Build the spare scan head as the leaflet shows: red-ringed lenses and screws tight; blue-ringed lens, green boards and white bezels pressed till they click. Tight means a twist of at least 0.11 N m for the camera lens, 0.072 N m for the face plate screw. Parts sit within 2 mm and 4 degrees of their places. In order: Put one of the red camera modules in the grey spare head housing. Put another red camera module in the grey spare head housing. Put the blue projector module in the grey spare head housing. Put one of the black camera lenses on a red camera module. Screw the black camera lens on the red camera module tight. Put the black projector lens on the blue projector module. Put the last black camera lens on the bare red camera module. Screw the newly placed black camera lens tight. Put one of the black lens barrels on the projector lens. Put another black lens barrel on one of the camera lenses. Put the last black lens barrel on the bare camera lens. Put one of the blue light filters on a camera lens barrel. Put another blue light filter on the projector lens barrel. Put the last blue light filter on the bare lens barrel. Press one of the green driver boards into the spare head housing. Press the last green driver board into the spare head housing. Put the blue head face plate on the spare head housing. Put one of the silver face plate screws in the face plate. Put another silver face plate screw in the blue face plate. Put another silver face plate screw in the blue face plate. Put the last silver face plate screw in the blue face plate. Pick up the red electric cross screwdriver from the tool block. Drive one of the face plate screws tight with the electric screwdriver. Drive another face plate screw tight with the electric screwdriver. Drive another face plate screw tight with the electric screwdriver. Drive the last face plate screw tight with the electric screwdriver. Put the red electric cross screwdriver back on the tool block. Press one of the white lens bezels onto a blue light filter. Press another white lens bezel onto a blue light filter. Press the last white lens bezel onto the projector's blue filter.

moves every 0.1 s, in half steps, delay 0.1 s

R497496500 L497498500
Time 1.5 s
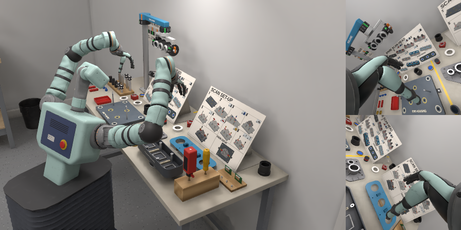C527 R505656597500600500560500580081t513490603i518589604m503590605e479660524 L439648671500600500440500420081t513510603i518411604m503410605e364633687

B502500495
B506499483
B512498468
L501498499 B518497453
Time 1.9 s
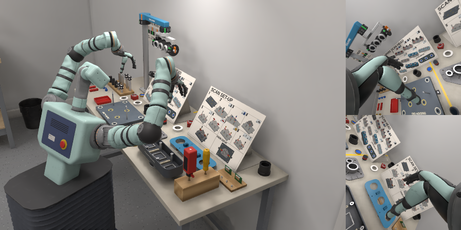C527 R506655593500600500563500578081t513490603i518589604m503590605e479660522 L443648670500600500437500422081t513510603i518411604m503410605e368633688

B522497442
L500498500 B525496436
B526496433
R494496497 B524496435
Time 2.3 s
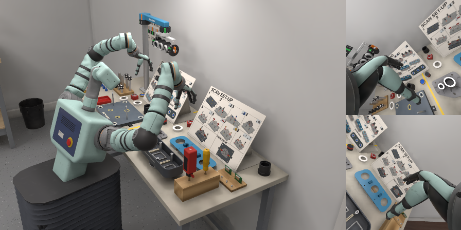C527 R515656575500600500576500565081t513490603i518589604m503590605e475660511 L466648661500600500424500435081t513510603i518411604m503410605e393633692

B521496442
B518497453
B513498467
B507499483
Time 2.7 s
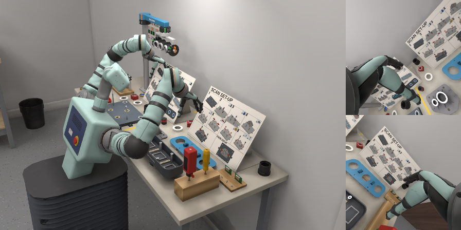C527 R519656556500600500586500551081t513490603i518589604m503590605e468660498 L485648649500600500414500449081t513510603i518411604m503410605e420633692

hold
hold
hold
hold
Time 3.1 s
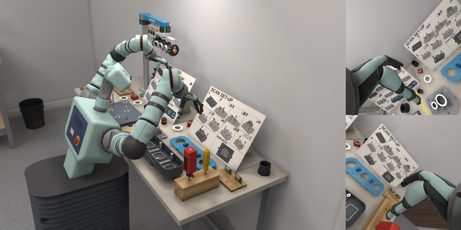C527 R518655554500600500587500550081t513490603i518589604m503590605e466660497 L486648648500600500413500450081t513510603i518411604m503410605e424633692

hold
hold
hold
hold
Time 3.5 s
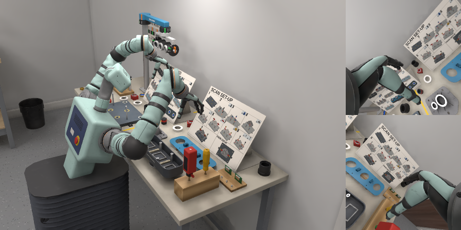C527 R519656554500600500587500550081t513490603i518589604m503590605e467660497 L487648648500600500413500450081t513510603i518411604m503410605e424633691

Lt500501500i500498500
Lt500507497i500492496m500495498
Lt500513493i500486493m500489494
Lt499517489i500482488m500483489
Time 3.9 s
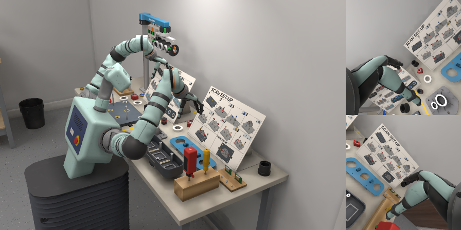C527 R519656554500600500587500550081t513490603i518589604m503590605e467660497 L487648648500600500413500450081t513514602i518408603m503408604e424633691

Lt499514489i500485489m500487490
Lt499509492i500490492m500491493
Li500493493m500494494
Lt501502498i500495495m500496497
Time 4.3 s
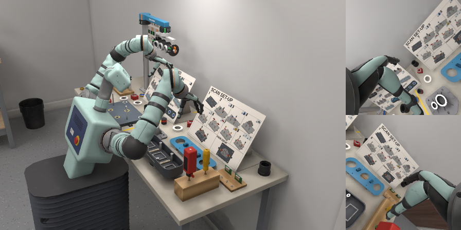C527 R519655554500600500587500550081t513490603i518589604m503590605e467660497 L487648648500600500413500450081t512530591i518393595m503393594e424633691

Li500496496
Li500497495
hold
Li500497496
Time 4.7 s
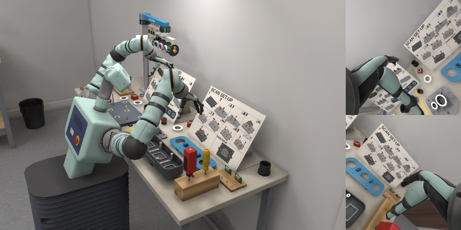C527 R519655554500600500587500550081t513490603i518589604m503590605e467660497 L487648648500600500413500450081t513531590i517390592m503390591e424633691

Li500502501m500501501
L504506504501506499500t500495505i500512509m500506505
L514522512504514499500t500490508i500515511m500512509
L530544524507520499500t500489508i500514510m500512509
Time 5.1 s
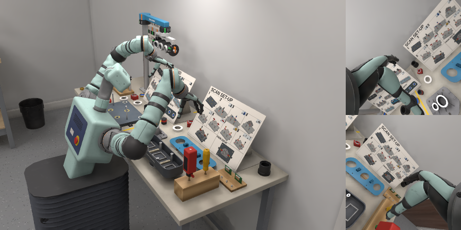C527 R518655554500600500587500550081t513490603i518589604m503590605e467660497 L488650649500600501412501453081t513529592i517395594m503393594e425634692

L545564535507522499500i500514508m500512508
L552576539506520497500t500495503i500514506m500513506
L554578538506520497500t500496502i500515504m500513504e545588540
L551578538506520497500t500495503m500512502e542596537
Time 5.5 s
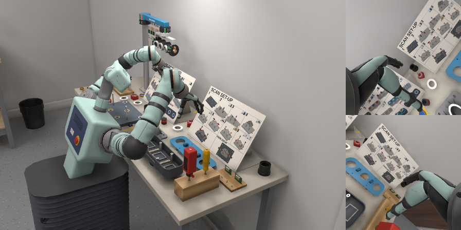C527 R519656554500600500587500550081t513490603i518589604m503590605e467660497 L499665656502600506405504468081t513519599i517412604m503408604e433647701

L551580538506520497500t500494504i500506501m500510501
L551580538507520496500t500492504i500505500
L552580539507520496500t500491503m500505500
L552580539506520495500t500487502i500503500m500505500
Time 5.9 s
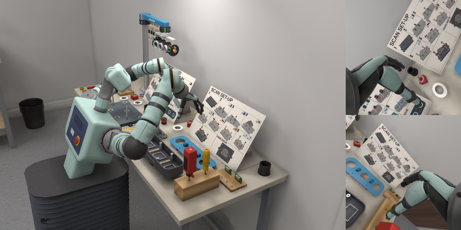C527 R519655554500600500587500550081t513490603i518589604m503590605e467660497 L511683665505599511402506484078t513511603i517422606m503420605e440667708

L555578539506520495500t500490501
L552578539506520495500t500494500m500502500
L548582538506520495500t500495500
L537582529504520496500t500495501i500503500m500502500
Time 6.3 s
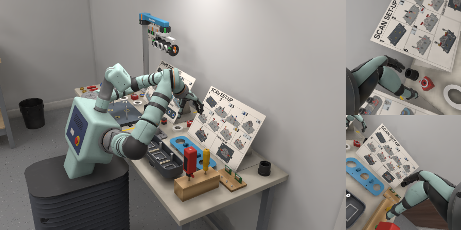C527 R519655554500600500587500550081t513490603i518589604m503590605e467660497 L523702674509599514400510500063t513500604i517424606m503424605e443686712

L523578519504518496500t500485501i500510500m500505500
L511564509503512494500t500496500i500501500m500501500
L503546503t500489499i500504500m500503500
L497526500t500507499i500494500m500497500
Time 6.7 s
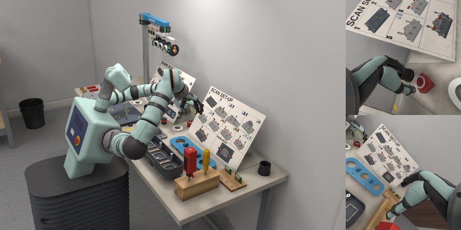C527 R519655554500600500587500550081t513490603i518589604m503590605e467660497 L529718678514598516401512511050t513491605i517429606m503427605e442700713

hold
L497498500
hold
hold
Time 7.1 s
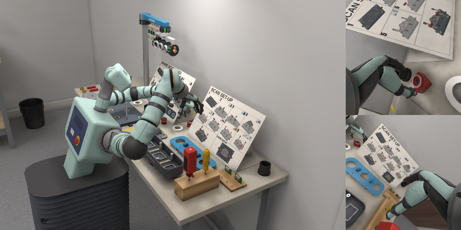C527 R519655554500600500587500550081t513490603i518589604m503590605e467660497 L529721678514598516401512511060t513497604i517424606m503424605e441702714

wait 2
L496494501
hold
L496494501
hold
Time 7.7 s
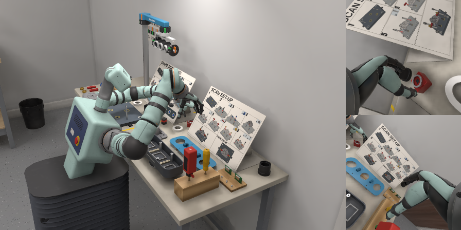C527 R519655554500600500587500550081t513490603i518589604m503590605e467660497 L529720678514598516401512511060t513497604i517424606m503424605e441702714

hold
L497516497
L496534496
L496542498
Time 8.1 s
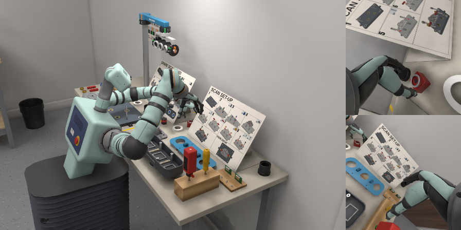C527 R519655554500600500587500550081t513490603i518589604m503590605e467660497 L528723677514598516401512511060t513497604i517424606m503424605e441703714

L497540500
L497528500
L497516500
hold
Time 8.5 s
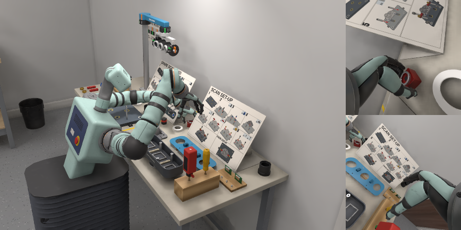C527 R519655554500600500587500550081t513490603i518589604m503590605e467660497 L528731677514598516401512511060t513497604i517424606m503424605e440708714

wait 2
Lt500495500i500502499m500505500
hold
Lt500495500i500503500m500505500
Lt500495500i500506500m500505500
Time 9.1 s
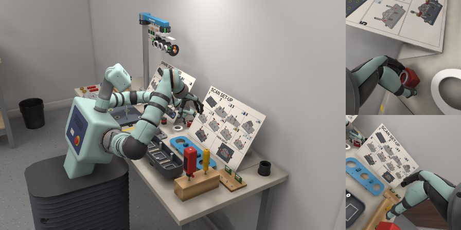C527 R519655554500600500587500550081t513490603i518589604m503590605e467660497 L528732677514598516401512511054t513494604i517426605m503428605e440709714

Lt500495500m500505500
Li500505500m500505500
Lt500496500i500505500m500505500
Lt500496500i500505500m500505500
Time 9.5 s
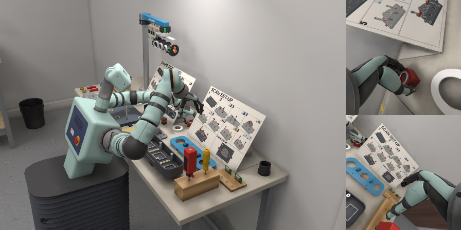C527 R519655554500600500587500550081t513490603i518589604m503590605e467660497 L528732677514598516401512511044t513489604i517432605m504433605e440709714

Lt500496500i500505500m500501500
Lt500501500i500505500
Lt500491499i500505499m500504499
Lt501480496i500511498m500508498
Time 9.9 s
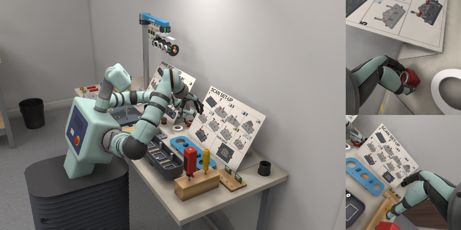C527 R519655554500600500587500550081t513490603i518589604m503590605e467660497 L528732677514598516401512511040t513488605i517436605m503435606e440709714

Lt502471492i500516496m500510497
hold
Lt503472492i500518496m500511497
hold
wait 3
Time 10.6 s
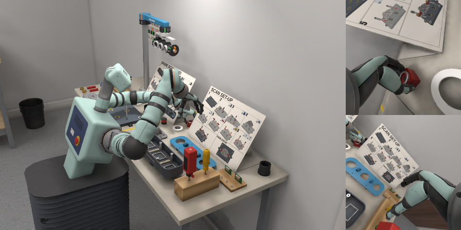C527 R519655554500600500587500550081t513490603i518589604m503590605e467660497 L528732677514598516401512511036t513486604i518437605m503436605e440709714

hold
L497486500
L497464500
L483444494
L461432481
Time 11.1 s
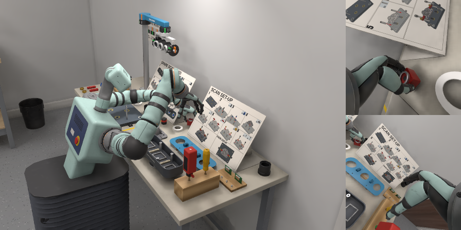C527 R519656554500600500587500550081t513490603i518589604m503590605e467660497 L528727677514598516401512511036t513486604i518437605m503436605e440707714

L443440471
L432462464
L438482468
L453492478
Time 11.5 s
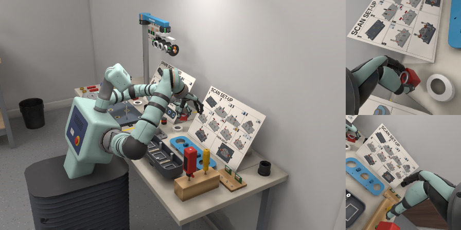C527 R518655554500600500587500550081t513490603i518589604m503590605e467660497 L516717670515598516401513511036t513486604i518437605m503437605e438700717

L471498486
L486498494
hold
L497496500501500501500
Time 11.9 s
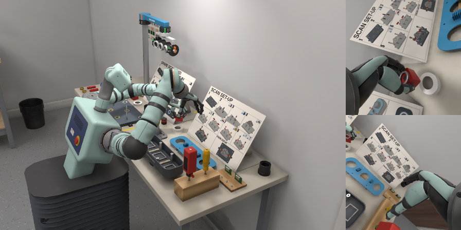C527 R519655554500600500587500550081t513490603i518589604m503590605e467660497 L511717667514598516401513511036t513486604i518437605m503437605e437698718

hold
hold
R494494500e497492500 L494492500
R493484498e480472499 L494482500e493486495
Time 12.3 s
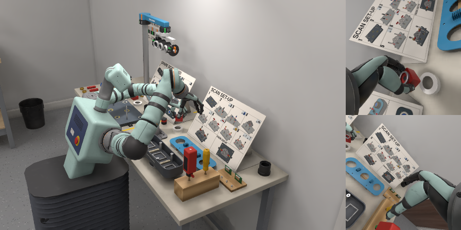C527 R519655554500600500587500550081t513490603i518589604m503590605e467660497 L511717667513598516401512511036t513486604i518437605m503437605e437698718

R492470497501500499500e470452497 L494468500500500497500e489468494
R490460498e473442497 L493458498e483454491
R492452500e479436498 L494452500e484448488
R496446498500500497500e484432501 L497444500e485444487
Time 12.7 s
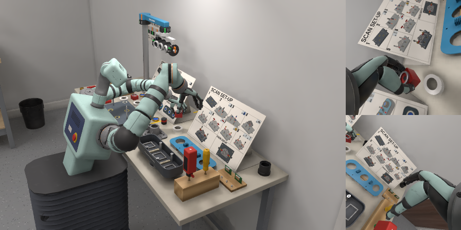C527 R517648553500600501587500550081t513490603i518589604m503590605e460651496 L510709667515598517401513511036t513486604i518437605m503437605e434691717

R499448501e489436500 L497448500e485448487
R499452501e493442498 L499454501e485452487
R497456500e496446498 L499456501e485454487
R496458501e497448497 L497458500e486456488
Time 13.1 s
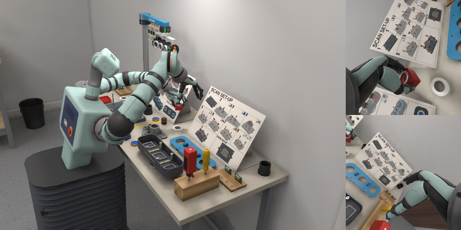C527 R517637553501600500587499550081t513490603i518589604m503590605e456636496 L510698667514598517401513511036t513486604i518437605m503437605e431678714

R497460503e499450496 L497458500e486458488
R499460501e500450497 L496458501e488458487
R497458500e499450499 L496458501e488458487
R497456500500500500500e497450500 L499458501e489458485
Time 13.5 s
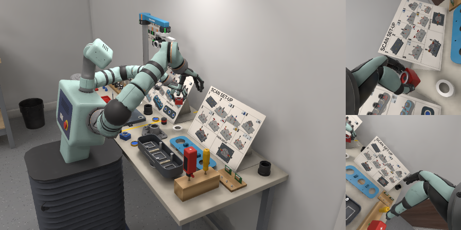C527 R517629553501600500587499550081t513490603i518589604m503590605e454624495 L510689667514598517401513511036t513486604i518437605m503437605e428668711

R499460501e499452499 L499462501e491460487
R497462503e499454499 L499462501e489460488
R497462503e497452500 L497462500e491462487
R499460501e496450501 L497460500e491462487
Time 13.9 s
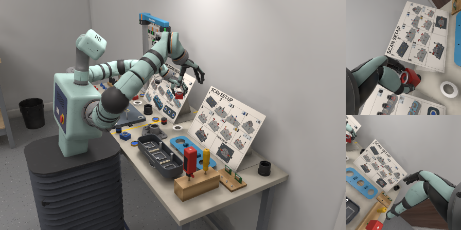C527 R518620554500600500587499550081t513490603i518589604m503590605e453613495 L511681667514598517401513511036t513486604i518437605m503437605e425658709

R499458501e496450501 L497458503e491460487
R499458501e494448503 L497458503e492460488
R499460501500500500500e493448504 L497460500e493462487
R497466503e494450503 L499468501e493468487
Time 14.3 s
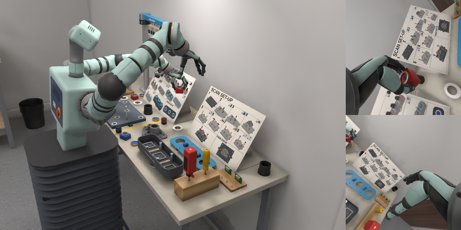C527 R518611554500600500587500550081t513490603i518589604m503590605e451602495 L511672667514598517401513511036t513486604i518437605m503437605e423649706

R499474501e496456498 L499474501500500500500e493472487
R499484501500500500500e499472501 L499484501e498484491
R499492501e501488504
L499498501
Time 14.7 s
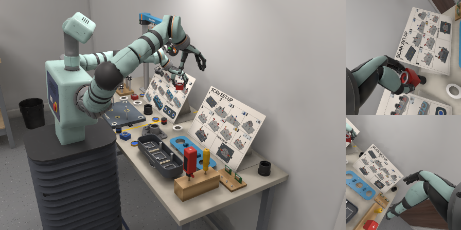C527 R518608554500600500587500550081t513490603i518589604m503590605e450592495 L511669667514598517401512511036t513486604i518437605m503437605e422643704

hold
R496494501
L494492500500500500500
L490496495500504500500
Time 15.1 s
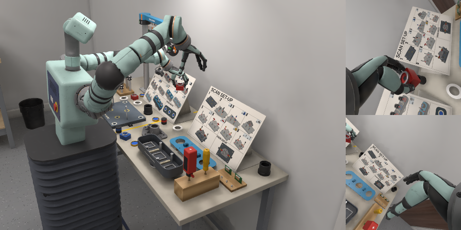C527 R519607554500600500587500550081t513490603i518589604m503590605e450592495 L511669667514598517401512511036t513486604i518437605m503437605e422643704

L479506484500514500500
L466518469500522500500
R496496501 L450532448499528501500
L439540434499530501500
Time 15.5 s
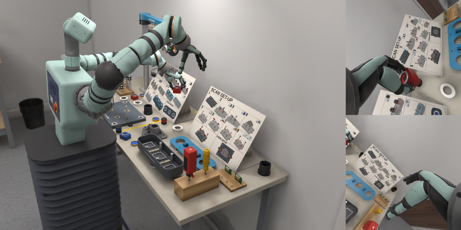C527 R519607554500600500587500550081t513490603i518589604m503590605e450592495 L506672662516598515403512523036t513486604i518437605m503437605e420645705

L435542426500530500500
L435544424500530500500
L438546421499530501500
L443544420499530501500
